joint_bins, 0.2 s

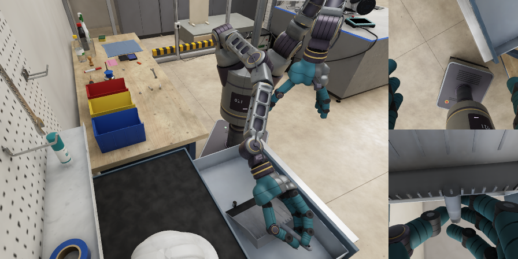R joints -40 97 -65 46 -51 -40 1, 1045 370 942, 60 65 -47, -71 70 7, 16, tips 0 -20 231, 37 11 233, 0 24 234, -37 -2 229. L joints -19 8 -21 115 -20 59 116, 539 290 1136, 0 0 -100, 29 -96 0, 202, tips 0 120 232, 37 -117 234, 0 -117 234, -37 -117 234. Torso joints 93. Camera 1485 149 1741, -70 -26 -66, -35 94 0

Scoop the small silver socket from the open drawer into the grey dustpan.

121 127 123 144 122 120 134 1 128 128 128 128 128 128 128 128 128 128 128 128 128 128 128 128 128 128 128 255 128 128 128 128 128 128 128 128 128 128 128 128 128
